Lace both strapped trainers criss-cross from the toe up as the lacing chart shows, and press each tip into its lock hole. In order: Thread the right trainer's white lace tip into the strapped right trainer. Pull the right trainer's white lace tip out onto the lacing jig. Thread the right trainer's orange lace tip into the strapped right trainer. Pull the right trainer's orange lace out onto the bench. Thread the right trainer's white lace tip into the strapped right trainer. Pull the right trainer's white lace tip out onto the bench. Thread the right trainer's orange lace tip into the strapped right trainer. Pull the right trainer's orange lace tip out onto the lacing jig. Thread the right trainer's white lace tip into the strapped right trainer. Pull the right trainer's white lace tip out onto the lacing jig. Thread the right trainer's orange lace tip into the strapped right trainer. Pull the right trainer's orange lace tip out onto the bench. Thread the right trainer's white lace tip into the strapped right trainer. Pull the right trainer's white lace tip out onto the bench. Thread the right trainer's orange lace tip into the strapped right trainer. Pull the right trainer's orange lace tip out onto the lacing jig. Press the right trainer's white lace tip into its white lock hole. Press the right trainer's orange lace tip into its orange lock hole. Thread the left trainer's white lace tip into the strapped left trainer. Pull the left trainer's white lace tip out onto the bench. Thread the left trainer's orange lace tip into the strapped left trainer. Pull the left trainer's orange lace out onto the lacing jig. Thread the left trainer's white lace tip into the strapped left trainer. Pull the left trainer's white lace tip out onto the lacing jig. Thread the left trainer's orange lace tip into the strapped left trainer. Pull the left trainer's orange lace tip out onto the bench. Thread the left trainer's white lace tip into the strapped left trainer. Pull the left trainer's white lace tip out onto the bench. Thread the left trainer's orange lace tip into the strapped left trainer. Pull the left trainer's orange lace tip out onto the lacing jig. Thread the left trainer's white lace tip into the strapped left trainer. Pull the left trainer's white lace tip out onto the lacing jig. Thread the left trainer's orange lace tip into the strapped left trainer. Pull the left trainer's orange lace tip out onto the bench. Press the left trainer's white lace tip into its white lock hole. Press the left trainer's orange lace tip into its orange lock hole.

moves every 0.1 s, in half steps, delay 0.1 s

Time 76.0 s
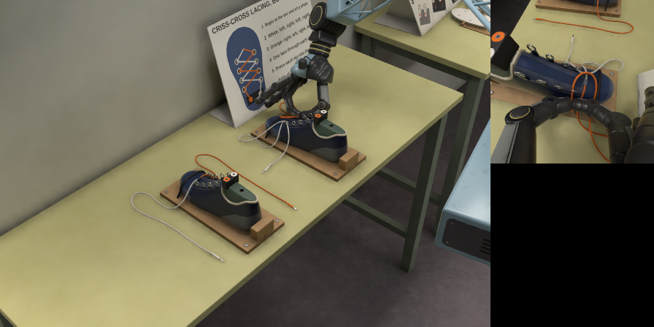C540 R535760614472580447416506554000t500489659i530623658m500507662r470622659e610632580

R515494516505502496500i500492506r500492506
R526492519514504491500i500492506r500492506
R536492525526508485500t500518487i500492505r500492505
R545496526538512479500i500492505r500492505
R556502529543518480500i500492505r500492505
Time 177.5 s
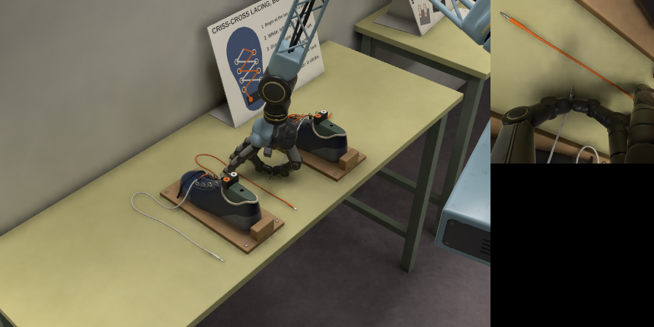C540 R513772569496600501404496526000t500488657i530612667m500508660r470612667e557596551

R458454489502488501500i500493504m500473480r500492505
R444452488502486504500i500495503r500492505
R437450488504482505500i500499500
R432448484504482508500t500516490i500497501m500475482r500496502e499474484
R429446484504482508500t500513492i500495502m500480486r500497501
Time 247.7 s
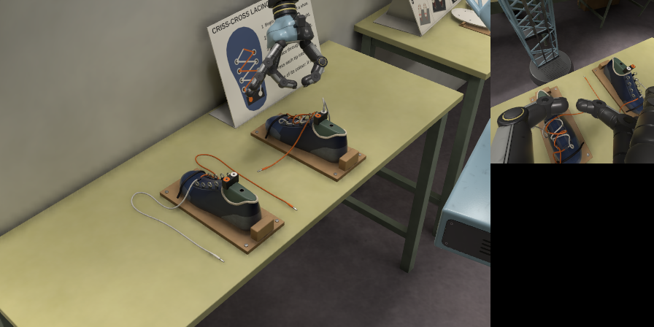C540 R530715584523574437407498464012t500482658i530625657m500516660r470622660e583596565

R476498482535406524500
R477496480530408530500
R479496482524408535500
R479496484518408539500
R481498486512410541500
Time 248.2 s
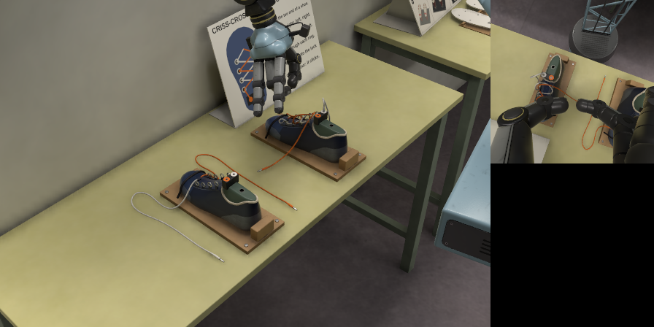C540 R524715581533593485464498407012t500482658i530625657m500516660r470622660e576576551

R482504487504416541500
R482512487498422536500e571482518
R480532490494436531500e558512533
R478554489493452522500e534536541
R476578489495472514500
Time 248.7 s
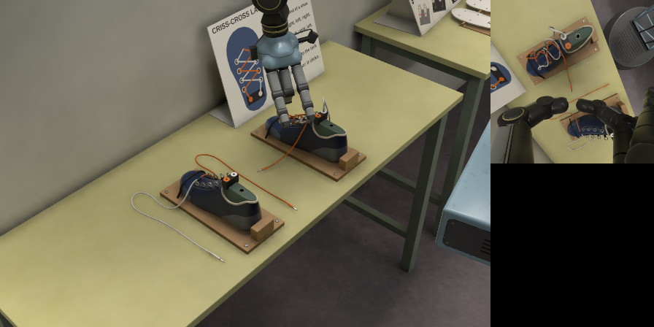C540 R518719578507600500533498405012t500482658i530625657m500516660r470622660e589567551

R474596488497486508500
R474606488498492506500
R477610488
R477606488500498503500
R477604488502498501500
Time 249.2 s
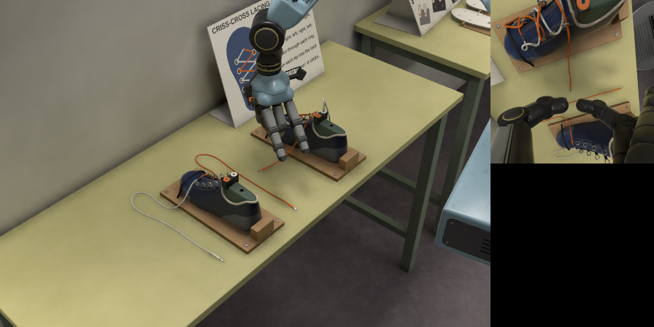C540 R511745575502600498544497410012t500482658i530625657m500516660r470622660e583585560

R480594493502498501500
R486580492
R494550498
hold
R500500500
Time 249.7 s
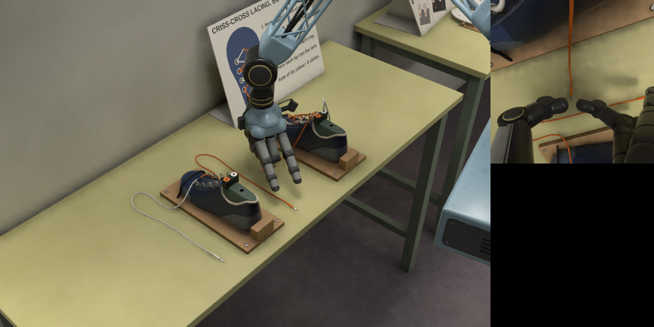C540 R507764573501600498545498411012t500482658i530625657m500516660r470622660e572601562

hold
R500502500500498500500
R508516503
R517530508499498502500
R518536509
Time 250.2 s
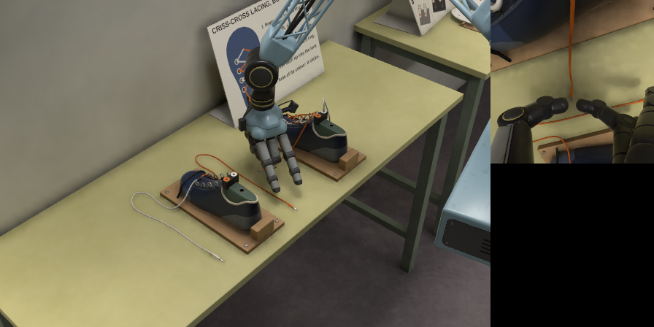C540 R508766573501600498546498411012t500482658i530625657m500516660r470622660e572602562

R512530507
R504524501
R501518498
R500510500
Rt500499501
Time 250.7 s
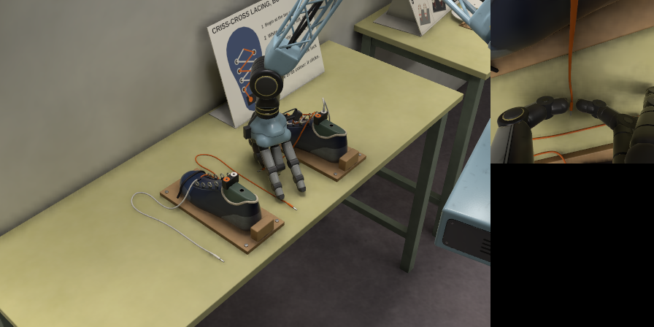C540 R510772574500600498546498411011t500482657i530625657m500516660r470622660e572607564

Rr500505495
Rr500506495
Rt500499502r500506494
Rr500504496
Rt500498502r500499500
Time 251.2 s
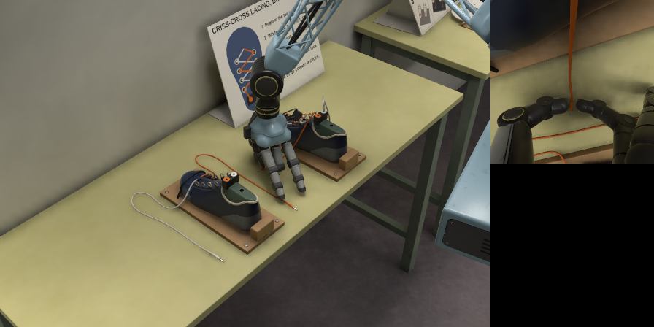C540 R510773574500600498546498411011t500482657i530625657m500516660r470626656e572607564

Rm500501501r500498502
Rt500498503
hold
Rt500502502m500497501
Rt500504501m500495500
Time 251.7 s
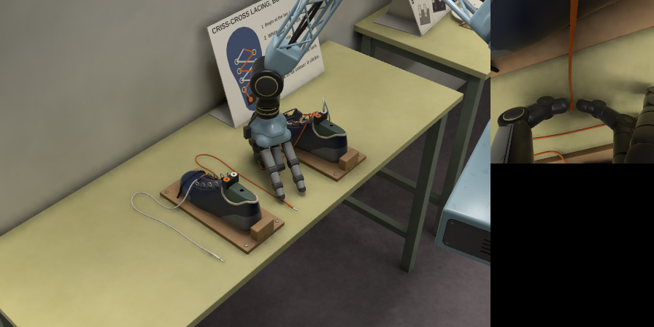C540 R510772574500600498546498411011t500482657i530625657m500516660r470625657e572607564

hold
Rt500504500m500495500
Rt500503501m500495501
hold
Rt500503501m500497501
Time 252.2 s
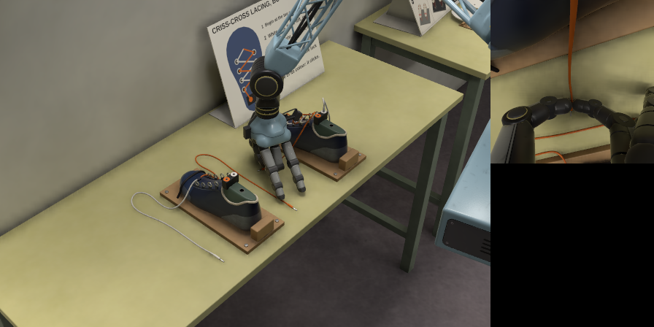C540 R510772574500600498546498411000t500487657i530625657m500509660r470625657e572607564

Rt500501499i500499501m500496497r500499501
Ri500496503m500496497r500496503
Rt500502499i500495504m500494497r500495504
Ri500495504r500495504
Ri500496503m500494498r500495504
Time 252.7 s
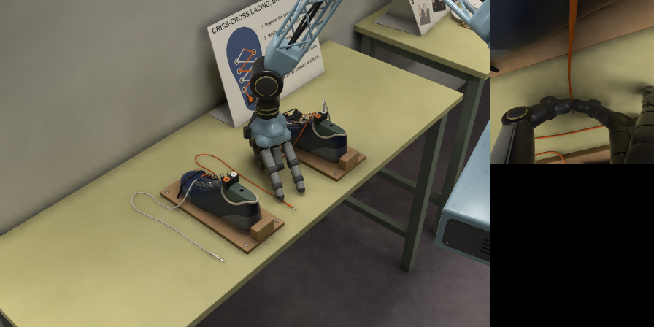C540 R510773574500600498546498411000t500487657i530621660m500509659r470621660e572607564

R502496497500496500500t500503499i500496504m500493497r500495504
R504480491500490500500t500504499i500496503r500494505
R504460481502484501500t500505498i500496503m500492496r500495504
R507444470502476501500i500499501r500496503e519452492
R509438462500468500500t500506497i500497502m500491495r500497502
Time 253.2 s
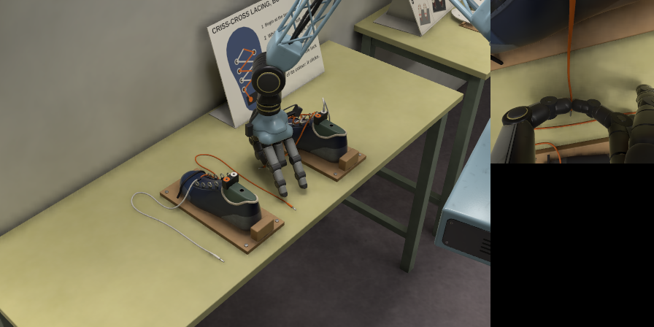C540 R511767571500600499554499416000t500487658i530615665m500508660r470615665e573603563

R511436456499462502500m500490494r500497502
R509434452498462503500t500507496i500499500m500489493r500497502
R510434453496464505500i500498501m500488493
R508434456491468508500
R507436458484472511500t500508495i500496503m500487492r500498502
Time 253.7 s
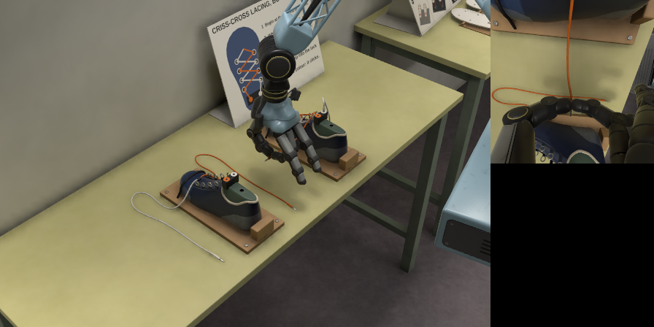C540 R513750560498600498578500438000t500488658i530613666m500508660r470612667e580588560

R503438460478478513500
R500440460474484515500t500509495i500497502m500485491r500497502
R496440462472488517500t500510494i500497502m500485490r500499500
R496444459471490516500
R491450458476492512500i500497501m500483489r500498501
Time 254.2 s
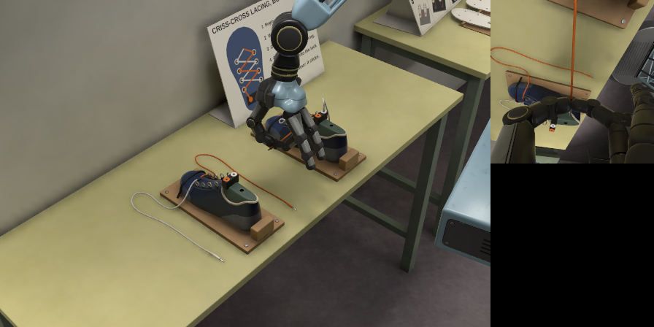C540 R513734549487597478587501452000t500488658i530608669m500508660r470609669e603586566

R488456456480494510500t500511493i500498501r500496502e561542526
R482462451485496506500i500498501m500482488e546540522
R482468451489498504500t500512493i500498501m500481488r500496502e522524511
R480476453e497502500
R478480453t500513492i500497502m500480486r500498502
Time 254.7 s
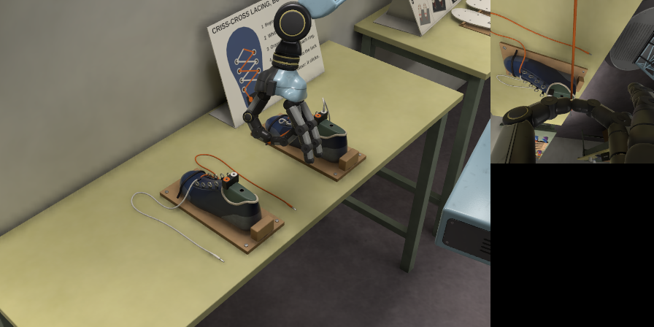C540 R511724538483592466589500455000t500488658i530605671m500508660r470605671e616593571

R477484458
R480484460t500514491i500497502m500478485r500497502
R482488467
R490492480i500497501m500477483
Rt500515490m500476483r500497501
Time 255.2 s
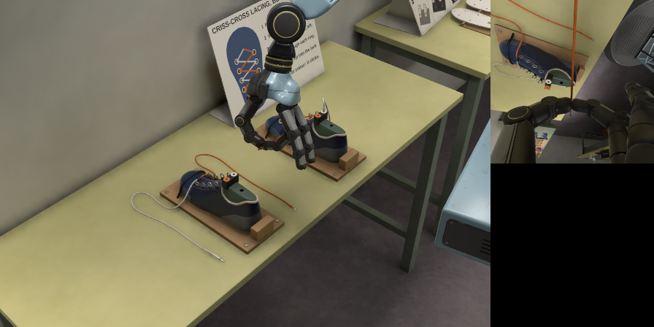C540 R506720530483592465590500456000t500488658i530601673m500508660r470601673e612590569

hold
Rt500516489i500498501m500475481r500497501
hold
R505502506508498496500t500517488i500497502m500473480r500498501e488488493
R522502524532494484500e460454473
R534500541555490474500i500497501r500498501e438432456
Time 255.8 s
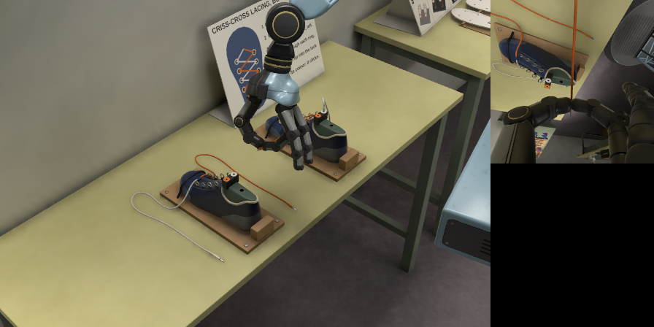C540 R507720530484593466590500456000t500488658i530598675m500508660r470598675e610589569

R537500548564490471500e414420438
R538502549564490471500e395416424
R538502549563490472500e387426418
R538502546562490474500e388448423
R540502547564492475500e387474430
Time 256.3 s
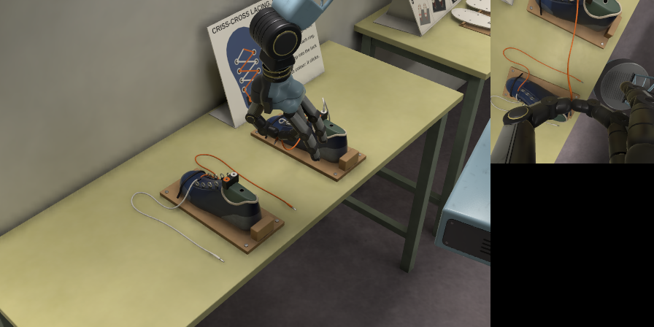C540 R516721542506599516593500464000t500488658i530595676m500508661r470596676e590571554

R540502550565492476500e386498439
R540506550568490476500e383524450
R542506551571490476500e377550458
R544508555574490478500e373576462
R545508556576490479500e374596468
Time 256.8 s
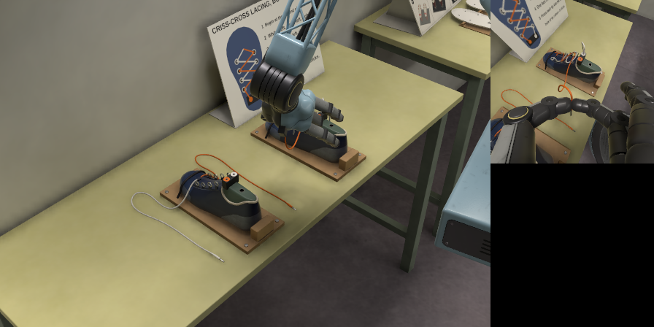C540 R527722556520572566596499472000t500488658i530595676m500508661r470596676e563572541

R545508554574490481500e382616474
R542508551570490483500e394628475
R539512552566490485500e400628467
R538514553560492487500e401622448
R532516551550494490500e411608438
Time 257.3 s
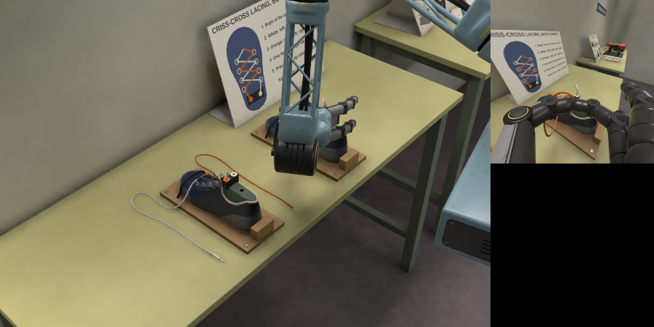C540 R538723571520519596598500480000t500488658i530595676m500507661r470596676e536599534

R523520550535496494500e432588444
R517524548521496496500e454566458
R514526548e466548465
R510522537e480528477
R504512518500502500500e490514487
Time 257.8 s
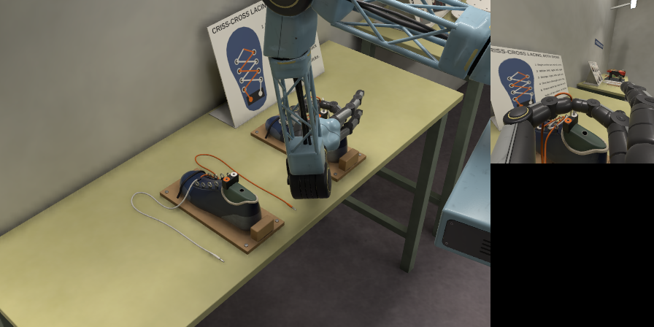C540 R543728584516492598599499484000t500488658i530595676m500507661r470596676e520619521

R504504505500502500500
hold
R500500500
hold
hold
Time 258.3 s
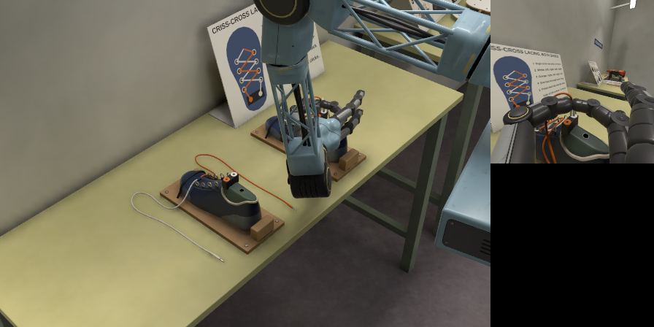C540 R544730586517491598599499483000t500488658i530595676m500507661r470596676e519621520

hold
hold
hold
hold
R496504499499500502500
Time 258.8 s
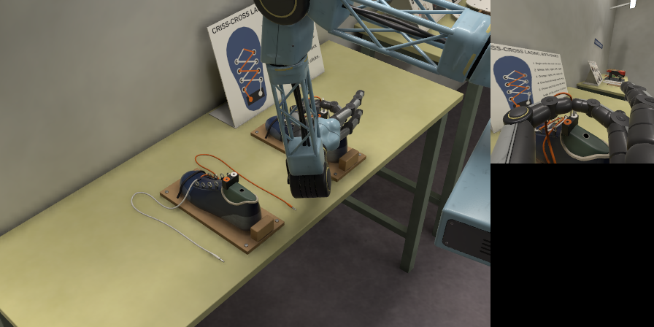C540 R544730586517491598599499483000t500488658i530595676m500507661r470596676e519621520

R490510500497500500500
R490512500
R496510499
R500506500
hold
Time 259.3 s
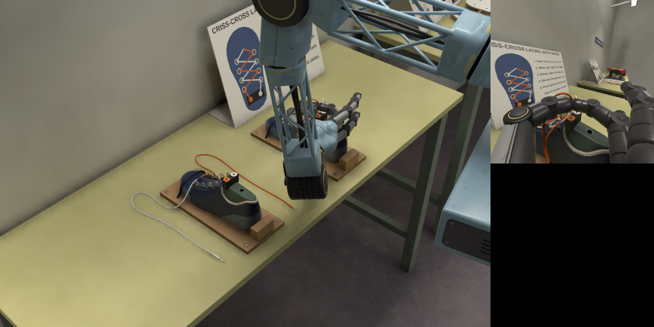C540 R542732586517492598599499483000t500488658i530595676m500507661r470596676e519622519

hold
hold
hold
hold
R502502501
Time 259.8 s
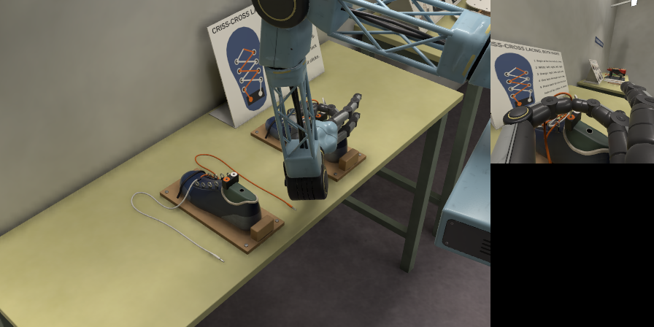C540 R542732586517493598599499483000t500488658i530595676m500507661r470596676e519622519

R500504503
R502506504
R502504504
R502504504
R499504504
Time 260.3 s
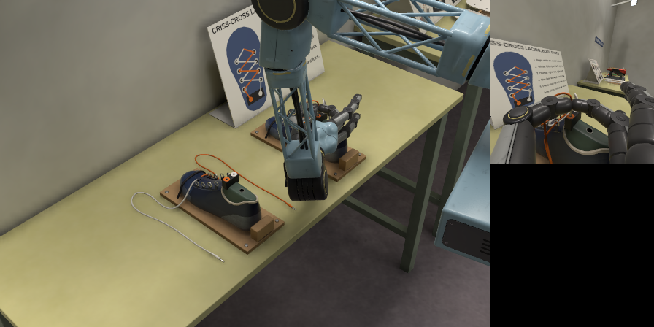C540 R543733587517493598599499483000t500488658i530595676m500507661r470596676e519624520

R499506502
R501508498
R501510498
R498512499
R498514499
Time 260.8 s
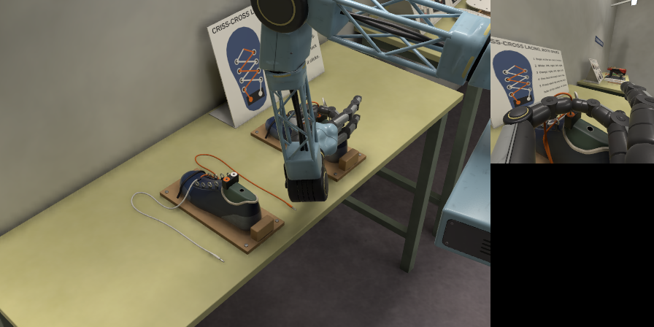C540 R543735587517492598599499483000t500488658i530595676m500507661r470596676e518625520

R501514498e502512507
R501516498
R500518500
R498514499
hold
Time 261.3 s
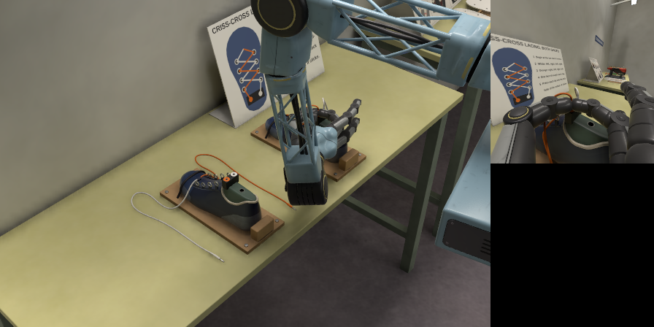C540 R543737588517492598599499483000t500488658i530595676m500508661r470596675e519628521

hold
R500506497
R500504497
R500500497
R500498497
hold
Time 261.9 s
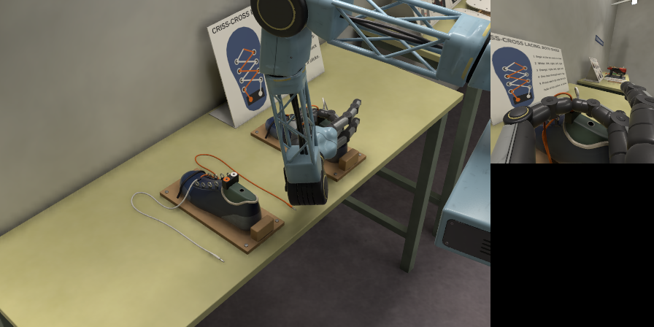C540 R543737587517493598599499483000t500488658i530595676m500507661r470596675e519627521

hold
Rt500516489i500503499m500475481r500501499
Rt500507494i500514493m500488490r500506497
Rt500497499i500518490m500503497r500516491
Rt500493500i500522486m500509499r500522487
Rt500492500i500519487m500510499r500518489
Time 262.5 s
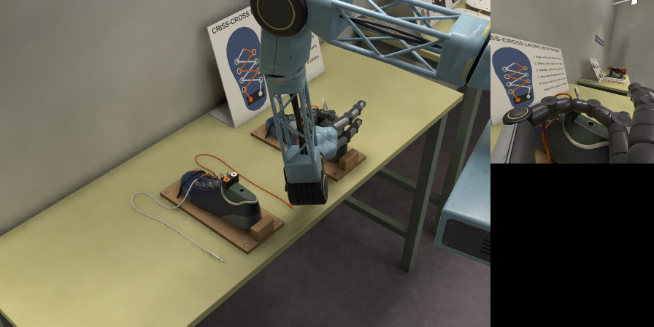C540 R543737587517493598599499483000t500487657i530608669m500509660r470606671e518627520

Ri500512491m500508501r500513490
Rt500497500i500507495m500503501r500508493
hold
hold
Rt500501500
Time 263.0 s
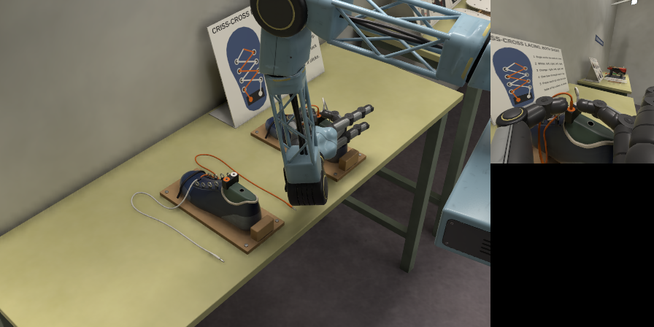C540 R543737587517493598599499483013t500481658i530625657m500517660r470620661e518627520

hold
R499500494
R498500493
hold
hold
hold
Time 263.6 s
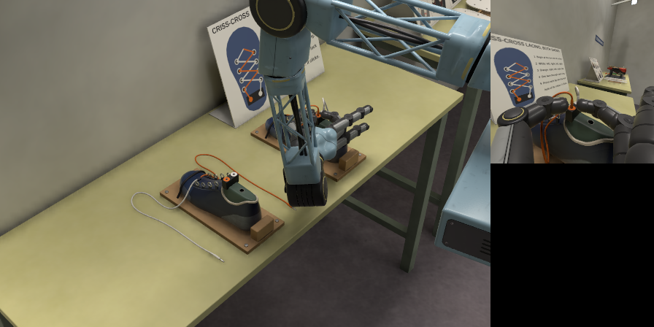C540 R542737586517493598599499483012t500482657i530624658m500517660r470620661e518627520

R501500498
hold
hold
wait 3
R498494483
R492486464499502502500e496482489
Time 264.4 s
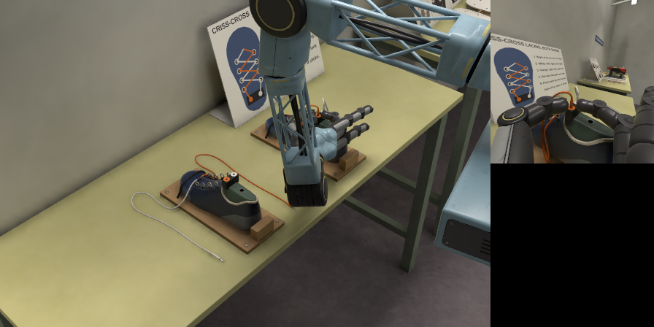C540 R542737586517493598599499483012t500482657i530624658m500517660r470620661e518627520

R481478448493510502500e500458490
R472476444485520504500
R461480436475532506500
R445484426466544512500e525414506
R434490421460556520500e538418523
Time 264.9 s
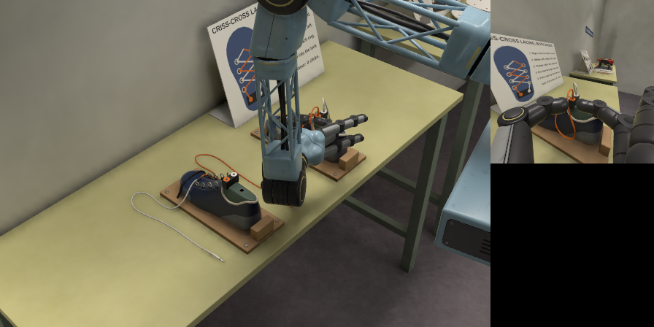C540 R536732571533506594595499467012t500482657i530624658m500517660r470620661e518615517

R428494419456562525500e544432535
R427496418457564530500e544450541
R427498418459566534500e546462545
R428498419464566541500e548472549
R430498420469566544500
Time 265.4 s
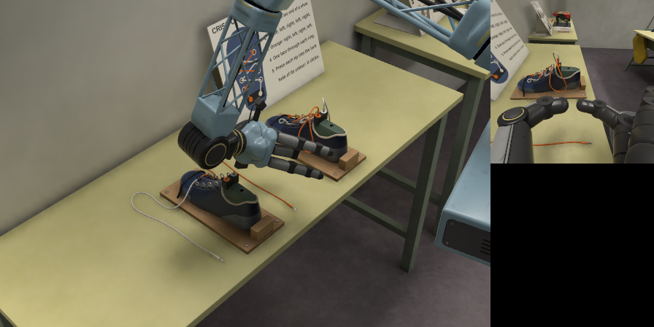C540 R519732549568548556564500423012t500482658i530624658m500517660r470620661e528600524

R432496421474566548500
R433498420477566550500
R436498419483566552500e558468546
R437498418489566552500e558464539
R440502417496564552500e554456525
